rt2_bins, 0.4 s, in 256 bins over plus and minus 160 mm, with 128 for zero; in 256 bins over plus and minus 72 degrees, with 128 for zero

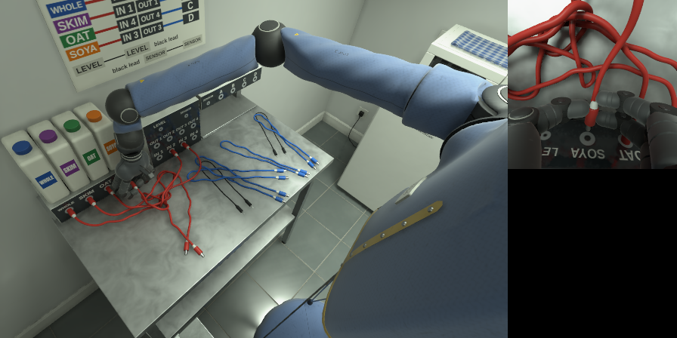R 850 110 36, 12 8 -99, 1 100 8, 7, tips 0 -15 159, 15 14 160, -15 15 161. Base. Camera 244 391 898, 31 -55 -77, -80 -59 10

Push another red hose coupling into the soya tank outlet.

0 135 128 128 128 128 128 255 128 128 128 128 128 128 128 128 128 128 128 128
